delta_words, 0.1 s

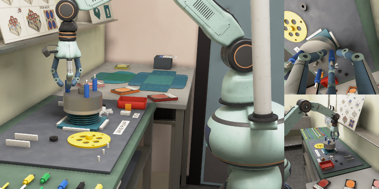R -250 309 1358, -1 100 0, -33 0 94, 30, tips 0 -23 147, 20 11 147, -20 11 147. Base. Camera 465, 1 24 97, 100 -3 0

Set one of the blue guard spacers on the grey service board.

R right 0 close 11t500506500i495497500m504497500 B500500500
